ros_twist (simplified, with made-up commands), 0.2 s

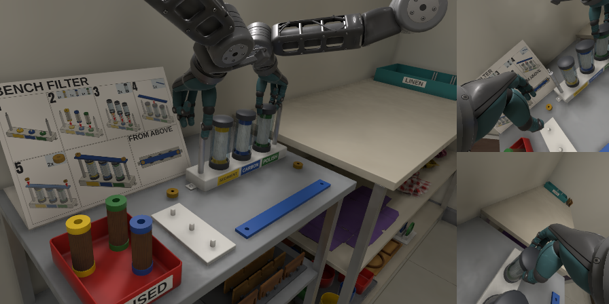R 260 -152 169, 1 -1 -100, 6 -100 1, 51, tips 14 13 124, 24 79 126, 6 79 125, -10 42 56. L 175 193 217, 0 -1 -100, -98 18 0, 54, tips 15 -12 124, 24 -81 125, 6 -81 125, -10 -40 66. Base. Camera -324 630 487, 61 -66 -44, -70 -71 9

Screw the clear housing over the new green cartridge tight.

right_twist: {linear: {x: 0.000, y: 0.000, z: 0.000}, angular: {x: 0.03, y: 0.00, z: -0.06}}
right_gripper: {position: 0.050}
right_thumb: {thumb_x: -0.005, thumb_y: -0.049, thumb_z: 0.003}
right_index: {index_x: 0.004, index_y: 0.026, index_z: -0.001}
right_middle: {middle_x: 0.000, middle_y: 0.027, middle_z: 0.004}
right_ring: {ring_x: 0.000, ring_y: 0.001, ring_z: 0.005}
left_twist: {linear: {x: 0.000, y: 0.000, z: 0.000}, angular: {x: 0.00, y: 0.00, z: 0.00}}
left_gripper: {position: 0.054}
left_thumb: {thumb_x: 0.000, thumb_y: 0.000, thumb_z: 0.000}
left_index: {index_x: 0.000, index_y: 0.000, index_z: 0.000}
left_middle: {middle_x: 0.000, middle_y: 0.000, middle_z: 0.000}
left_ring: {ring_x: 0.000, ring_y: 0.000, ring_z: 0.000}
cmd_vel: {linear: {x: 0.000, y: 0.000}, angular: {z: 0.00}}
